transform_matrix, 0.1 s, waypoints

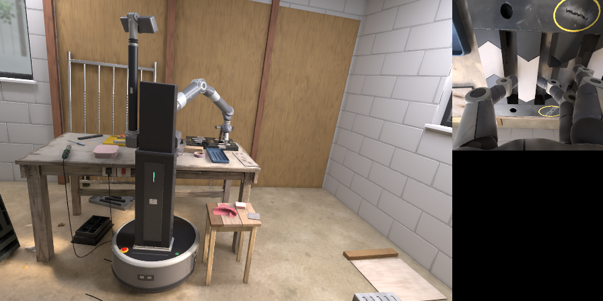R 585 -432 43, 0 -1 -100, 99 14 0, 36, tips 0 -32 175, 30 96 176, 0 28 178, -30 96 176. Base. Camera -1557 -324 600, 96 -6 -28, -3 -99 11
matrix: -0.141 0.990 0.000 0.585 0.990 0.141 -0.007 -0.432 -0.007 -0.001 -1.000 0.043; gripper: 0.036; thumb: 0.000 -0.032 0.175; index: 0.030 0.096 0.176; middle: 0.000 0.028 0.178; ring: -0.030 0.096 0.176
base: 0.000 0.000 0.000

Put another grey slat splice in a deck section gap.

matrix: -0.142 0.990 0.003 0.585 0.990 0.142 -0.021 -0.432 -0.021 0.000 -1.000 0.045; gripper: 0.042; thumb: 0.000 -0.034 0.175; middle: 0.000 0.030 0.178
base: 0.000 0.000 -0.001
